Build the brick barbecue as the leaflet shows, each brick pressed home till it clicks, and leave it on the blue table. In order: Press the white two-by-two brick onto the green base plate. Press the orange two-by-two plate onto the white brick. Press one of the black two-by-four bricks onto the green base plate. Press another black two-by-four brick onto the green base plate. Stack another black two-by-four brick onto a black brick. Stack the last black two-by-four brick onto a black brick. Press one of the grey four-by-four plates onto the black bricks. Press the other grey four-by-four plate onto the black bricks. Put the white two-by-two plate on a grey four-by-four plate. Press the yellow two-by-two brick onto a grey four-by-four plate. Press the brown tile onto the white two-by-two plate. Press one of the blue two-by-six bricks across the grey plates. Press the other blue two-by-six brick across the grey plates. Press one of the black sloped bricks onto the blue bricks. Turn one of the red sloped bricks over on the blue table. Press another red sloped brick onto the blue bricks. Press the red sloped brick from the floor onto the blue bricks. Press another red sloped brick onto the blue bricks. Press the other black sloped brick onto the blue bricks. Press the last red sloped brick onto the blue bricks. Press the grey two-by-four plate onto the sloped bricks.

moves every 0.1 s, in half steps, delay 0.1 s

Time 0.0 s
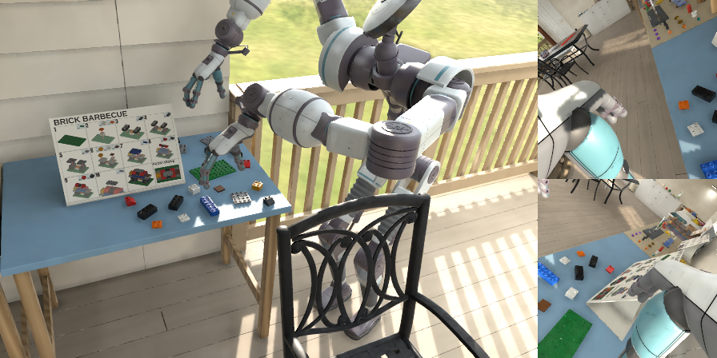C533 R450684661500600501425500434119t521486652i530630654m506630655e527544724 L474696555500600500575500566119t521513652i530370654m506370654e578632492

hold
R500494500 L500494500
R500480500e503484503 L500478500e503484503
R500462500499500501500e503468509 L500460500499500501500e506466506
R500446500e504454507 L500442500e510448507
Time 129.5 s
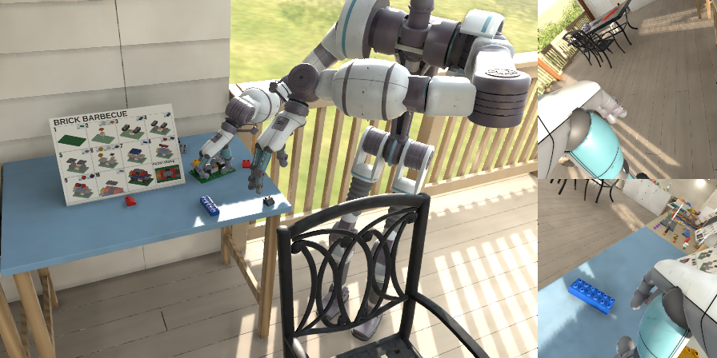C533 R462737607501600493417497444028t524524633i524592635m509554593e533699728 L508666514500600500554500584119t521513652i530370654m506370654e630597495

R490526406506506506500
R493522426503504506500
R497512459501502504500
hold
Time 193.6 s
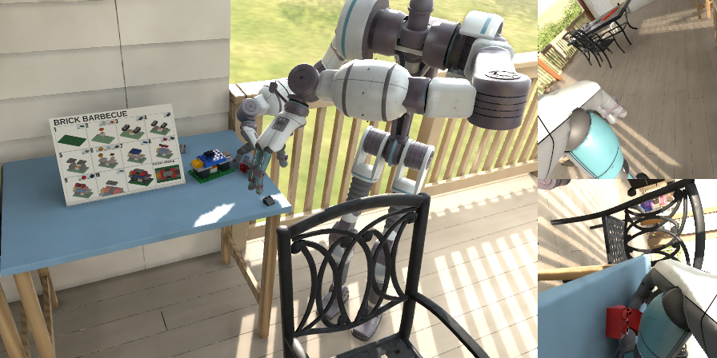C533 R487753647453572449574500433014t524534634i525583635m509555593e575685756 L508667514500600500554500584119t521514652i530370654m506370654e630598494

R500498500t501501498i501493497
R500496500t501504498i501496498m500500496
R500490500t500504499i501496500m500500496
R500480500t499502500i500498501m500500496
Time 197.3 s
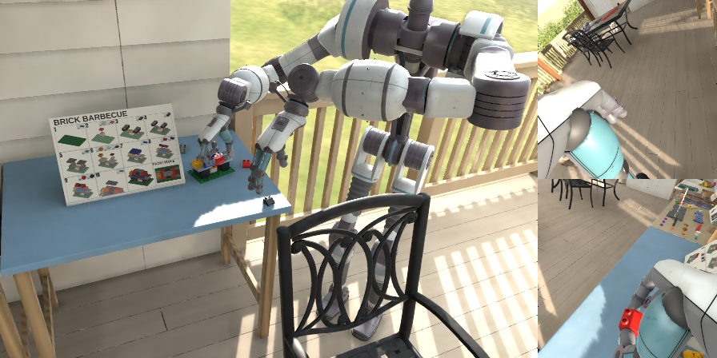C533 R467720604523594476413509451014t525534633i526581635m509556579e520684736 L508667514500600500554500584119t521513652i530370654m506370654e630598494

R543564492473558495500e633576486
R541578497467554501500e630544511
R537594504460546511500e640528524
R538608511456538518500e662532513
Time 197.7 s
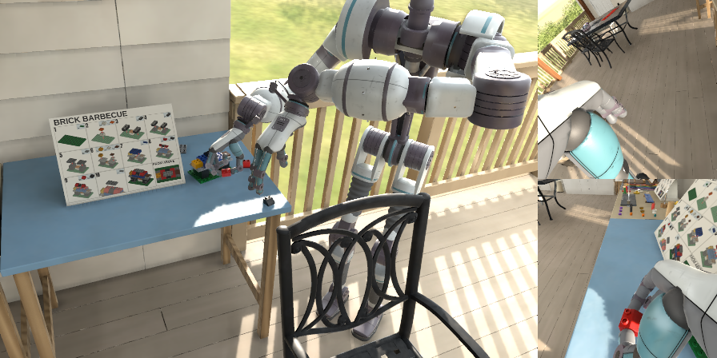C533 R474732601512587452401507488014t525534633i526581635m509556579e544700733 L508666514500600500554500584119t521514652i530370654m506370654e630597495

R534600509461526518500e663538490
R525578503473518515500e641540467
R516560502486510508500e593530466
R507540502e547516480
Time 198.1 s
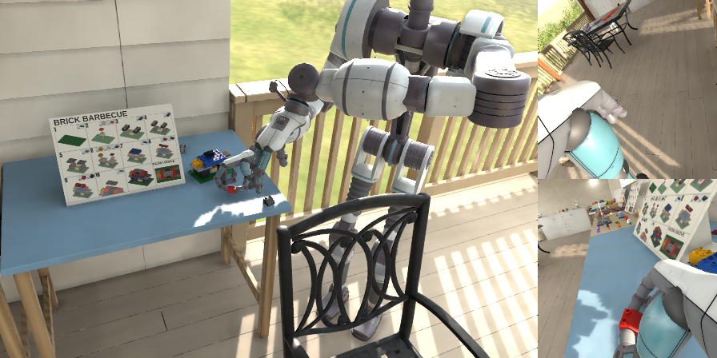C533 R479750601493572431400497507014t525534633i526581635m509556579e573706733 L508666514500600500554500584119t521514652i530370654m506370654e630597495

R500518500e517506489
Rt499503499i501494498e507502496
Rt499501500i501496499
Rt499500500i501497499m500500501
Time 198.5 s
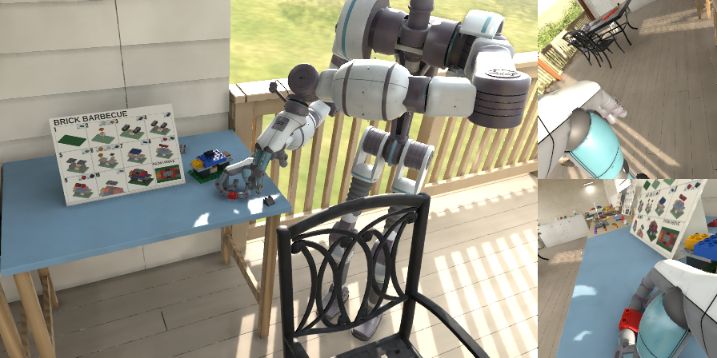C533 R480755601490571430401495509014t525534633i526581635m509556579e578708730 L508666514500600500554500584119t521514652i530370654m506370654e630597495

Ri500497499
Rt499500500i500499500
Rt500500499i500500499m500500499
Rt500499500i500500499m500500499
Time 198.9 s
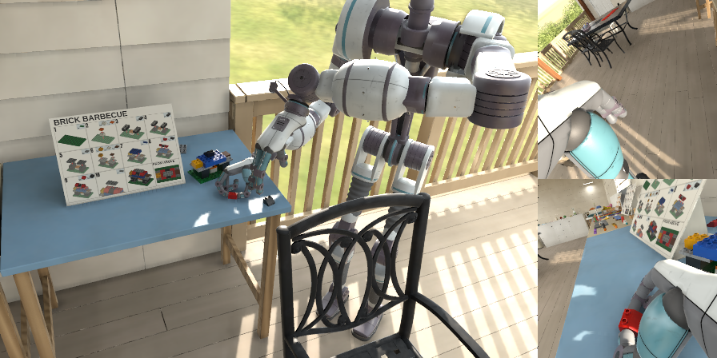C533 R480755601490571430401496509015t525533633i526581635m509556579e578708730 L508667514500600500554500584119t521513652i530370654m506370654e630597495

Ri500500499
Rt500498500i500501500
Rt500496501i500503500
R500500500t499493501i499507500m500499504
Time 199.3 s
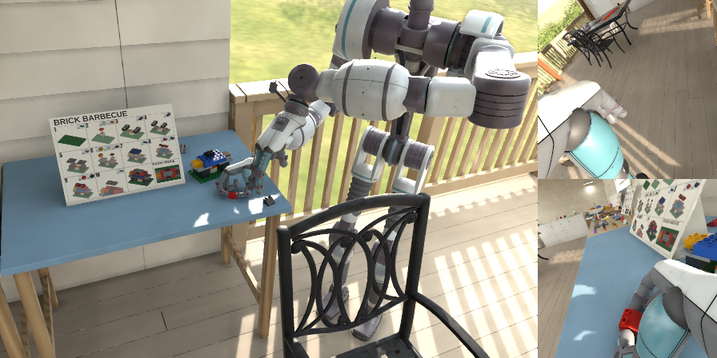C533 R480755601491571430401496509016t526532633i526583635m509556579e579708730 L508667514500600500554500584119t521513652i530370654m506370654e630597495

Rt498493500m500500507
Rt498494500i499503500m500500507
R500498500m500500508
R500480500t498498501m500500506
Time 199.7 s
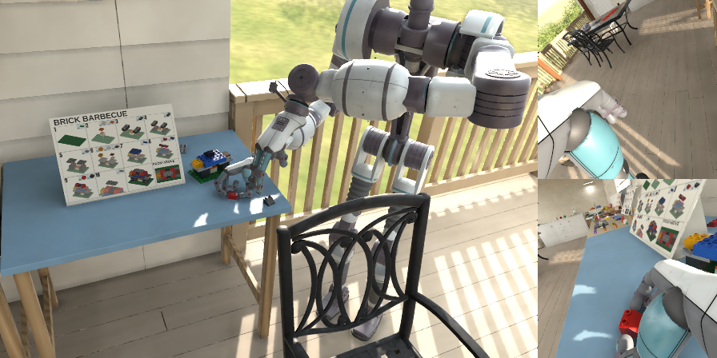C533 R480755601491571430401496509026t525525633i525589635m509555585e579708730 L508667514500600500554500584119t521513652i530370654m506370654e630597495

R500458500m500499505
R500446500t500503500m500499503
R501448499
R501468499t501503499m500500501
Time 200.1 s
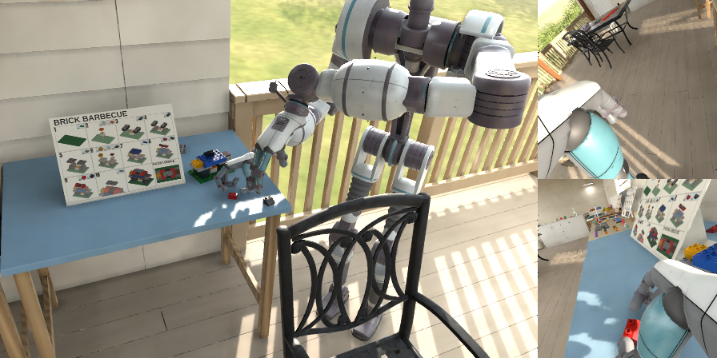C533 R480748601490571430401495509027t524524634i525589635m509554592e577707732 L508667514500600500554500584119t521513652i530370654m506370654e630597495

R500488500t500502500
Rt500501500
hold
R500496497t500499500i500502500
R503476477503508503500t500498500e513522468
